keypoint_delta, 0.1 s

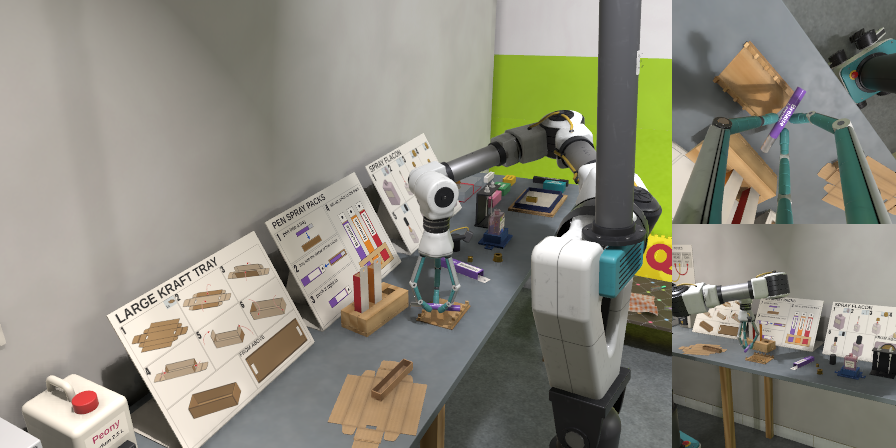R 198 760 1271, 0 100 0, -24 0 -97, 18, tips 0 -16 200, 13 8 199, -13 8 199. Base. Camera 1621, -2 39 92, 100 5 0

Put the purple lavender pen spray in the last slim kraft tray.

R466491428487500486512500514t500505499i497497499m503497499 B500500500
